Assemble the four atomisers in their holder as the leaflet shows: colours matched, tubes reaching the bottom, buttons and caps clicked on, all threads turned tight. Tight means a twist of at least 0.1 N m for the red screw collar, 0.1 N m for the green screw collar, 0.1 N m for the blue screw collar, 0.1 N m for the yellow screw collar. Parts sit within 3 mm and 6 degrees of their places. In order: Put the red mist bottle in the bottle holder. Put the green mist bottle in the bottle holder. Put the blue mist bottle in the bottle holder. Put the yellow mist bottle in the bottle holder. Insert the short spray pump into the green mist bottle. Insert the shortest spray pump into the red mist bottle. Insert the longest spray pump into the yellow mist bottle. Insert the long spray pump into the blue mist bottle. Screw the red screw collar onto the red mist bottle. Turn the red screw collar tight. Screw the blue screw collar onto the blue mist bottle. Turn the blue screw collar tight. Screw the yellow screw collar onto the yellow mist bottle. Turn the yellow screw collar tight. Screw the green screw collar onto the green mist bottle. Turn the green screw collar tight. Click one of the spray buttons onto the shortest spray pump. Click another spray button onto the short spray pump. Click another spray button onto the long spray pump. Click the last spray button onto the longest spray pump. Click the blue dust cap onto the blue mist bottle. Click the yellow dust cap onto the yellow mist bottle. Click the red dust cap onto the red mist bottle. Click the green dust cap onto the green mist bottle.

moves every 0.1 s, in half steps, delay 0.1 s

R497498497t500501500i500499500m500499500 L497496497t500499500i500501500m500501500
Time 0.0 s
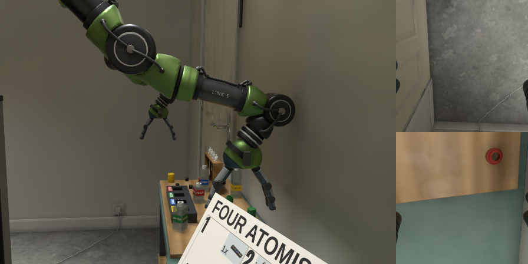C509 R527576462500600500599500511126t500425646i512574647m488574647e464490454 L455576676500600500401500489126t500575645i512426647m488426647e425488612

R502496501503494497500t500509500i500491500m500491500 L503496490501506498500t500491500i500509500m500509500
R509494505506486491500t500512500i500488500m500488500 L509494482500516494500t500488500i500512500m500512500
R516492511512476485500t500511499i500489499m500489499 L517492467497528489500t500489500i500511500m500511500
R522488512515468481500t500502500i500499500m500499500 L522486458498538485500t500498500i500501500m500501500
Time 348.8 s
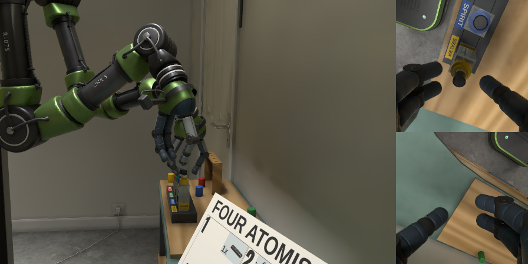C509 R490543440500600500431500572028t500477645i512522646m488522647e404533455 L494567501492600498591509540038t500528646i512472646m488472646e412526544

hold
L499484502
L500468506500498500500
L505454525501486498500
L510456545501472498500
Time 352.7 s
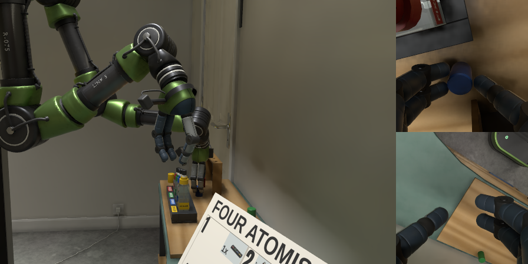C509 R490543440500600500431500572028t500477645i512522646m488522647e404533455 L504596552499600495520505598024t500521646i512479647m488479647e417526557

Lt500495499i500504499m500504499
Lt500497500i500503500m500503500
Lt500499500i500501500m500501500
Lt500497499i500502500m500502500
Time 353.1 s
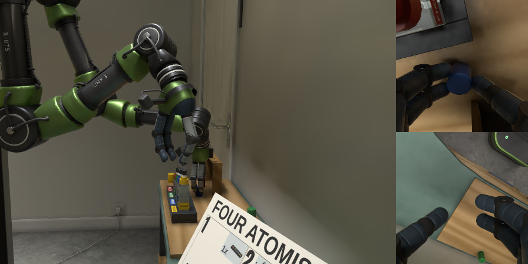C509 R490543440500600500431500572028t500477645i512522646m488522647e404533455 L504596552499600495520505598020t500518645i512481646m488481646e417526557

Lt500494498i500505499m500504499
L497496501t500494498m500505499
L498478499500504500500t500494498i500505498m500506498
L497456497500508500500t500494498i500505498
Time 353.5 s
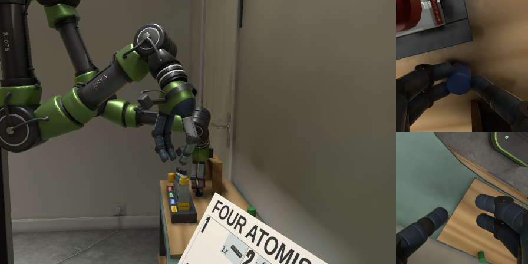C509 R490543440500600500431500572028t500477645i512522646m488522647e404533455 L503596552499600495520505598018t500517645i512482646m488482646e417526557

L494430487500514500500
L487414475500518500500
L479406455500522500500
L473406434500526500500
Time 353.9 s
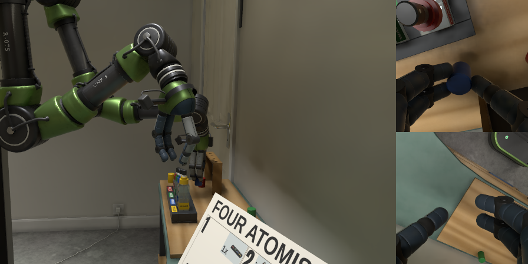C509 R490543440500600500431500572028t500477645i512522646m488522647e404533455 L503586550499600496526505596017t500517645i512482646m488482646e415527557

L468412418500528500500
L465418408500528500500
L462422405499528502500
L462424405499526502500
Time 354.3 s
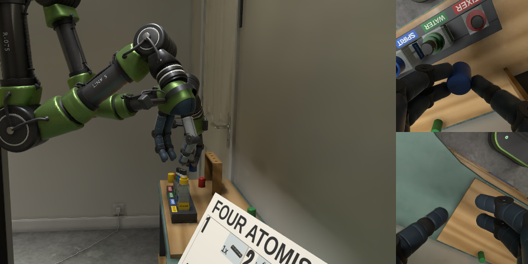C509 R490543440500600500431500572028t500477645i512522646m488522647e404533455 L497569535499600496543504590017t500517645i512482646m488482646e412528554

L464436410499524502500
L468452418499522502500
L476484438497518501500
L483512461498514499500
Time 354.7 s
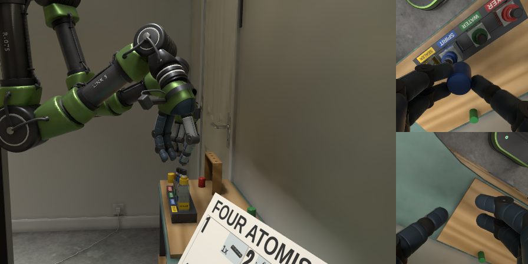C509 R490543440500600500431500572028t500477645i512522646m488522647e404533455 L492559521498600497554504584017t500517645i512482646m488482646e412527549

L489522482
hold
hold
hold
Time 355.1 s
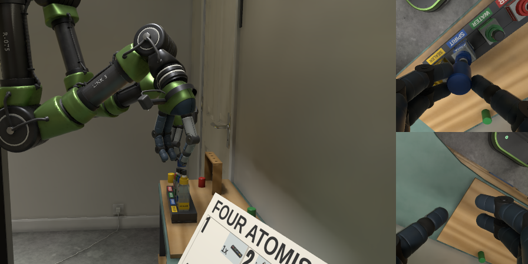C509 R490543440500600500431500572028t500477645i512522646m488522647e404533455 L490561516497600496559505580017t500517645i512482646m488482646e410527548

hold
L501502504499500502500
L501506504
L501510504
L499512504
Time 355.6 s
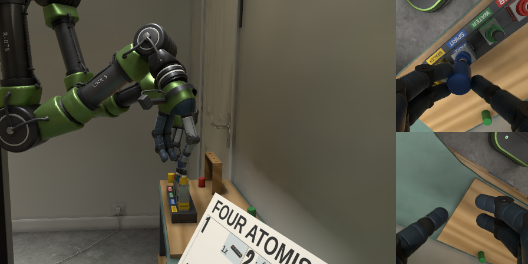C509 R490543440500600500431500572028t500477645i512522646m488522647e404533455 L491562516497600496559505580017t500517645i512482646m488482646e411527548

L497516503
L497520501
L497522501
L497522501
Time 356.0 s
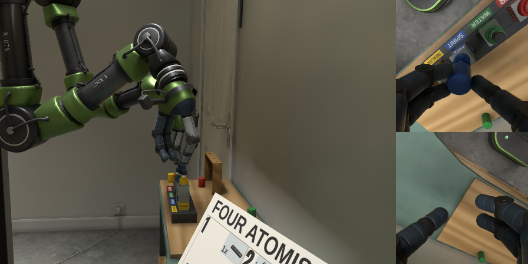C509 R490543440500600500431500572028t500477645i512522646m488522647e404533455 L491565517496600496559505580017t500517645i512482646m488482646e410527548

L497520501
L497516501
L497510501
hold
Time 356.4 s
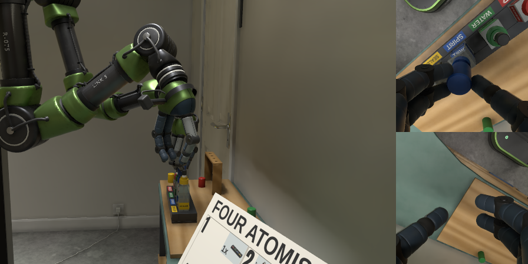C509 R490543440500600500431500572028t500477645i512522646m488522647e404533455 L491568517496600496559505580017t500517645i512482646m488482646e410528549

hold
hold
Lt500492497i500506498
Lt500488495i500509497m500509497
L497502501t500487495i500510497
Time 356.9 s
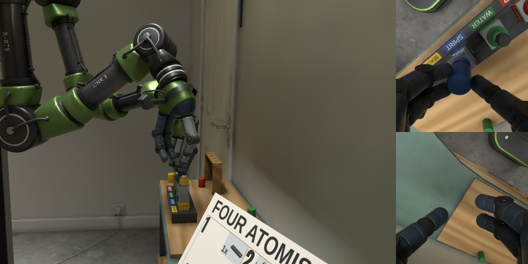C509 R490543440500600500431500572028t500477645i512522646m488522647e404533455 L491569517496600496559505580017t500517645i512482646m488482646e409528549

L497506501m500510497
L497508501i500511497
L497510501
L497510501
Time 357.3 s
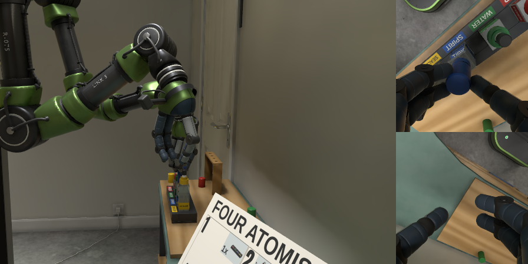C509 R490543440500600500431500572028t500477645i512522646m488522647e404533455 L491570517497600496559505580016t500515644i512482646m488482646e409528549

L497512501t500489496i500510497
hold
hold
Lt500490496m500509497
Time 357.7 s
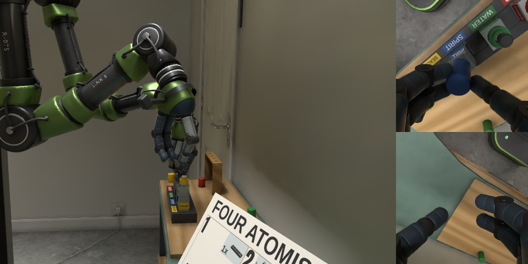C509 R490543440500600500431500572028t500477645i512522646m488522647e404533455 L491570517497600496559505580015t500515644i512483646m488483646e409528549

hold
hold
L497500501
hold
L499500502
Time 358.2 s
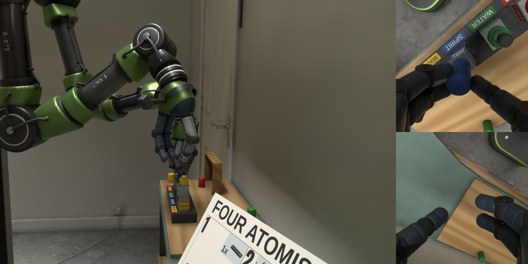C509 R490543440500600500431500572028t500477645i512522646m488522647e404533455 L491570517497600496559506580015t500516644i512483646m488483646e409528549

hold
L497498501
R497498501
hold
L497500501
Lt500493498i500507498m500506499
Lt500498499i500502499m500502499
Lt500501500i500499500m500499500
Lt500502500i500498500m500498500
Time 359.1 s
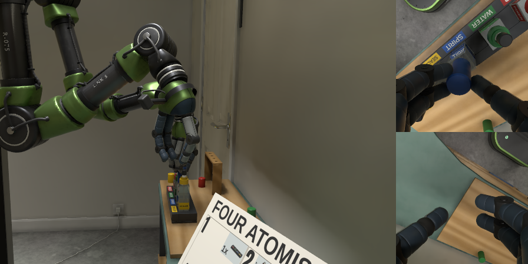C509 R490543440500600500431500572028t500477645i512522646m488522647e404533455 L491570517496600496559505580019t500517644i512481646m488482646e409528549

Lt500503500i500497500m500497500
Lt500505500i500496500m500496500
Lt500508500i500493500m500493500
Lt500507501
Lt500505501
hold
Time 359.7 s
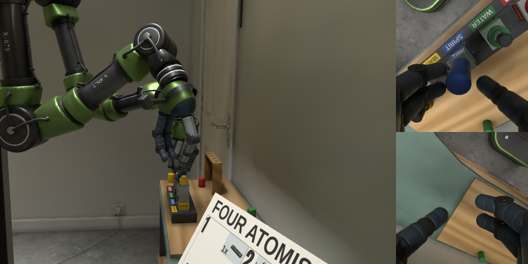C509 R490543440500600500431500572028t500477645i512522646m488522647e404533455 L491570517496600496559505580033t500525645i512475646m488475646e409528549

hold
Lt500501500
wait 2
L497484501
L498466506
L498438514
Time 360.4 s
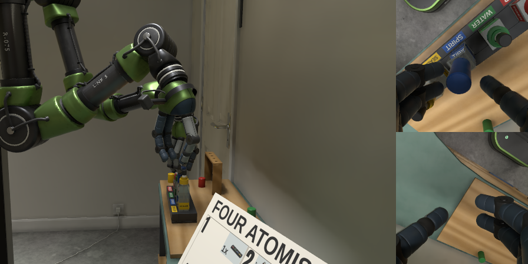C509 R490543440500600500431500572028t500477645i512522646m488522647e404533455 L491569517496600496559505580037t500528645i512473646m488474646e409528549

L498424527500498500500
L491434558500496500500
L485458590
L478494613502496501500
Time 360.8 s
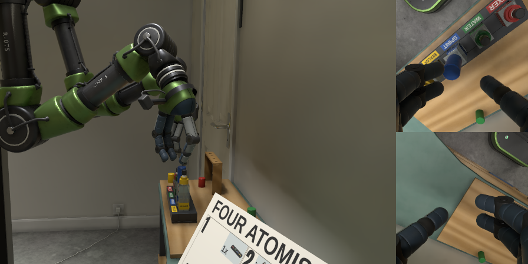C509 R490543440500600500431500572028t500477645i512522646m488522647e404533455 L490558523497600496558505581037t500528645i512473646m488474646e410528549

L475520620
L473536622500496500500
L475540620500496500500
L475542620
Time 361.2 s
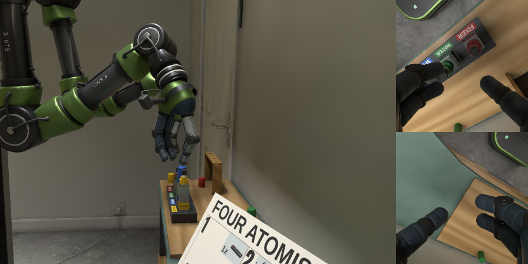C509 R490543440500600500431500572028t500477645i512522646m488522647e404533455 L486561543496600495557506582037t500528645i512473646m488474646e402531557

L475542620500496500500
L475542620501496498500
L473542620501496498500
L473544620503496499500
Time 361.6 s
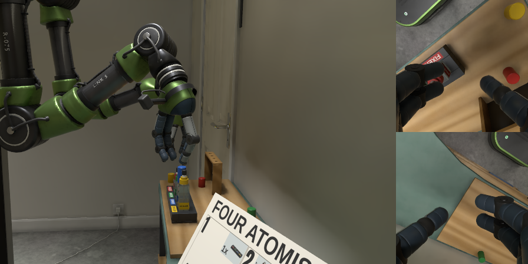C509 R490543440500600500431500572028t500477645i512522646m488522647e404533455 L483568564497600495555506583037t500528645i512473646m488474646e393532563

L475546616503496499500
L479552603502496501500
L481556584
L488554557
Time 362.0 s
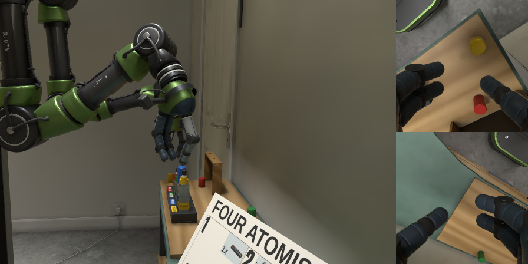C509 R490543440500600500431500572028t500477645i512522646m488522647e404533455 L479576581497600495553506585037t500528645i512473646m488474646e386533564

L491550533501498498500
L496534513
hold
hold
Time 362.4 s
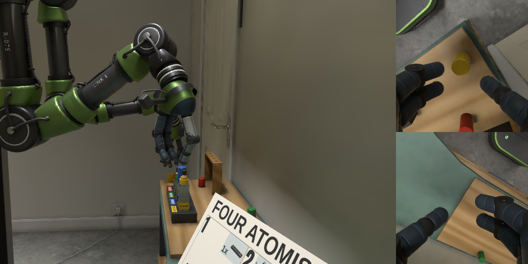C509 R490543440500600500431500572028t500477645i512522646m488522647e404533455 L478585589497600495552506585037t500528645i512473646m488474646e385533564

hold
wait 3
L499498497
hold
hold
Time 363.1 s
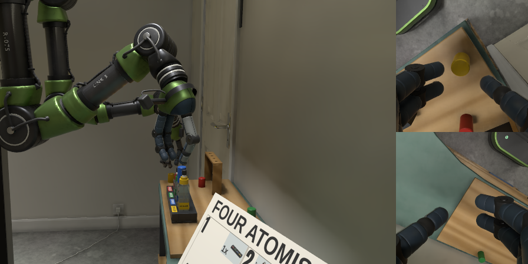C509 R490543440500600500431500572028t500477645i512522646m488522647e404533455 L478585589497600495552506585037t500528645i512473646m488474646e385533564

hold
L500514500
L500528500
L498542499503500499500
L496544499
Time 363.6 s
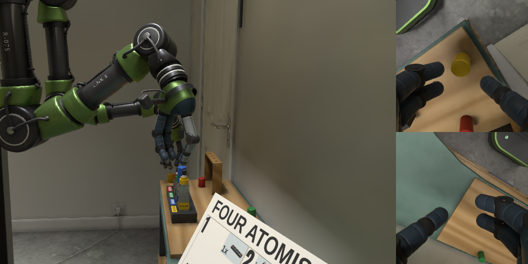C509 R490543440500600500431500572028t500477645i512522646m488522647e404533455 L478586589497600495552506585037t500528645i512473646m488474646e385533564

L496542499
L496534499500500500500
hold
L498510499
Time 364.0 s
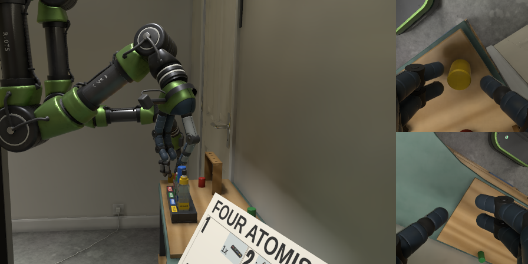C509 R490543440500600500431500572028t500477645i512522646m488522647e404533455 L478594589497600496552505585037t500528645i512473646m488474646e384533564

hold
hold
hold
Lt500496500i500504500m500503500
Lt500489500i500511500m500510500
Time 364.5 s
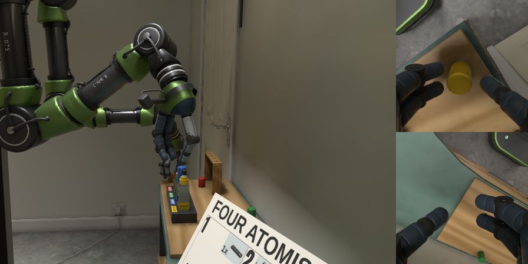C509 R490543440500600500431500572028t500477645i512522646m488522647e404533455 L478596588497600496552505585037t500528645i512473646m488474646e384533564

Lt500497500i500502500m500502500
Lt500498500i500501500m500501500
Lt500496500i500504500m500504500
Li500504500m500504500
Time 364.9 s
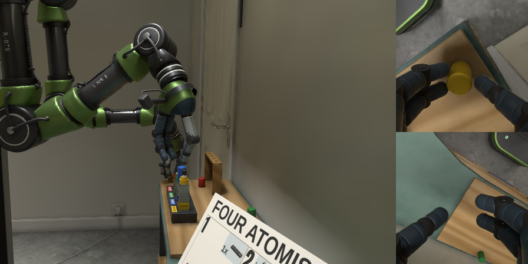C509 R490543440500600500431500572028t500477645i512522646m488522647e404533455 L478596588497600496552505585027t500522645i512478646m488478646e384533564

Li500505500m500504500
Li500501500m500501500
Lt500496498i500503499m500503499
Lt500495498
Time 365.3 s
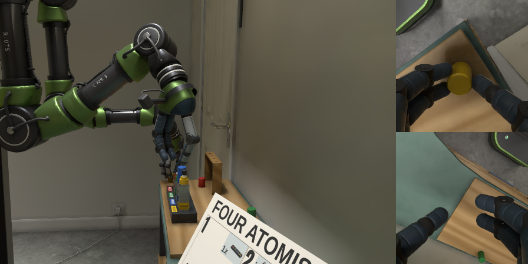C509 R490543440500600500431500572028t500477645i512522646m488522647e404533455 L478596588497600496552505585020t500518646i512482647m488482646e384533564

L498494499t500494498i500505499m500504499
L498476499500506500500
L499454497500512500500m500504499
L501426492500520500500i500505498
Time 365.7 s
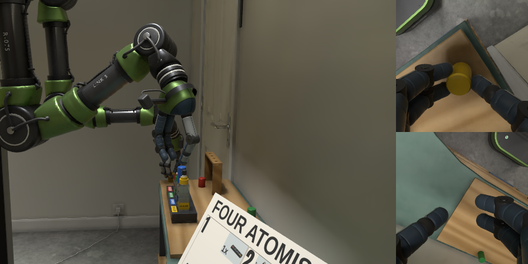C509 R490543440500600500431500572028t500477645i512522646m488522647e404533455 L478595588497600496553505585018t500517645i512482647m488482646e384533564

L502408480500528500500
L506398456500536500500
L510402430500542500500m500505499
L515418404500544500500t500494498i500506498
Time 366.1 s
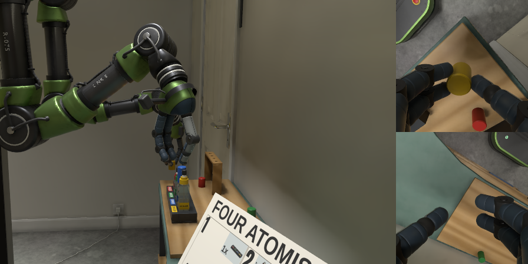C509 R490543440500600500431500572028t500477645i512522646m488522647e404533455 L478581585497600497565505576017t500517645i512482646m488482646e383533564

L518438386500544500500
L520452376497544501500m500505498
L521460372497544501500
L519464372497544501500
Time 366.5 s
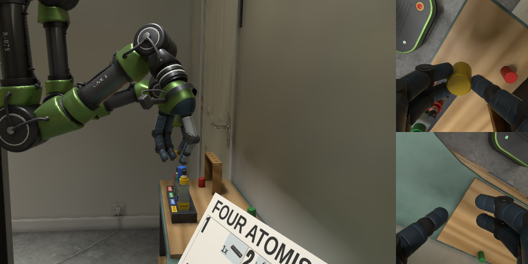C509 R490543440500600500431500572028t500477645i512522646m488522647e404533455 L481568567496600498583504556017t500517645i512483646m488483646e386533564

L521464372498544499500
L519464372498542499500
L520464370498544499500
L520464370498544499500
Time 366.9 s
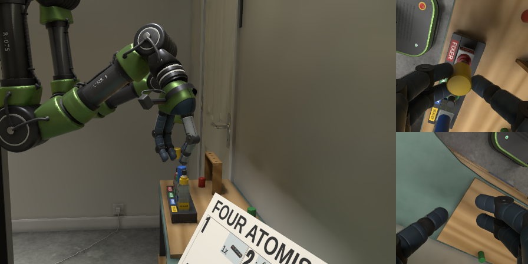C509 R490543440500600500431500572028t500477645i512522646m488522647e404533455 L485563548495600499593505536017t500517645i512483646m488483646e392532562

L521464372499544502500
L521464372499542502500
L520468374497542501500
L518478380498540499500t500495499i500505499m500504499
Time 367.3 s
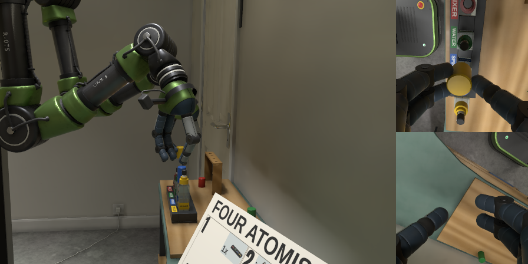C509 R490543440500600500431500572028t500477645i512522646m488522647e404533455 L489556523495600501600505507017t500517645i512483646m488483646e402530556

L516492394498536499500t500494498
L510512423498528499500i500506498
L505526453498520499500t500493498m500505499
L501526479498512499500
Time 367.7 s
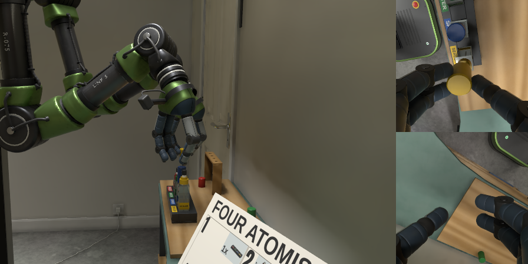C509 R490543440500600500431500572028t500477645i512522646m488522647e404533455 L493554504495600502599506485017t500517645i512483646m488483646e409528548

hold
hold
hold
hold
